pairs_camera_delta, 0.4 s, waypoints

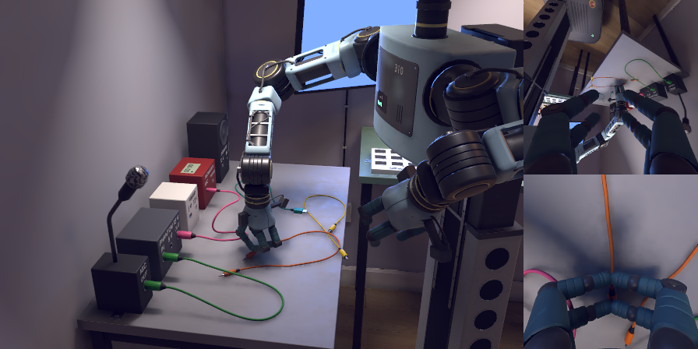R -7 190 1318, 2 91 41, 60 32 -73, 0, tips 19 -5 108, 19 7 109, -19 6 105, -19 -5 106. L 196 83 841, -21 42 88, -94 15 -29, 31, tips 19 24 131, 19 -23 131, -19 -23 131, -19 24 131. Base. Camera 717, -2 -91 -41

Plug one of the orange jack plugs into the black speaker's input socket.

R: position x=+0 y=+2 z=+1 rotation rx=+0.0 ry=+0.1 rz=+0.1 thumb thumb_x=+0 thumb_y=+5 thumb_z=-3 index index_x=+0 index_y=-8 index_z=-6 middle middle_x=+0 middle_y=-2 middle_z=+0 ring ring_x=+0 ring_y=+2 ring_z=-1 | L: position x=+0 y=+0 z=+0 rotation rx=-0.1 ry=+0.0 rz=+0.1 grip=-1 thumb thumb_x=+0 thumb_y=+0 thumb_z=+0 index index_x=+0 index_y=-1 index_z=+0 middle middle_x=+0 middle_y=-1 middle_z=+0 ring ring_x=+0 ring_y=+1 ring_z=+0 | base forward=+0 left=+0 turn_left=+0.0
